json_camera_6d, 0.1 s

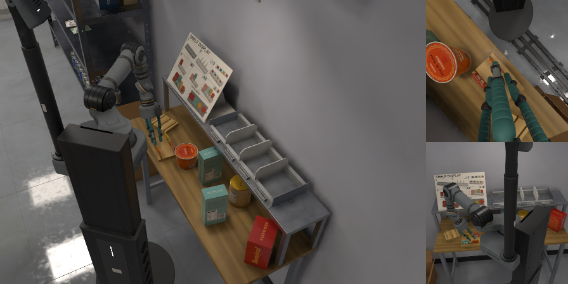R -301 -7 2060, 15 92 36, -90 28 -35, 36. Base. Camera 1512, 4 -73 -68
{"arm": {"position": [-0.301, -0.007, 2.060], "rotation": [0.420, 0.272, -0.866, -0.896, 0.277, -0.348], "gripper": 0.036}, "base": [0.000, 0.000, 0.000]}

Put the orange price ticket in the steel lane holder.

{"arm": {"position": [-0.301, -0.002, 2.062], "rotation": [0.425, 0.278, -0.861, -0.892, 0.289, -0.347], "gripper": 0.036}, "base": [0.000, 0.000, 0.000]}
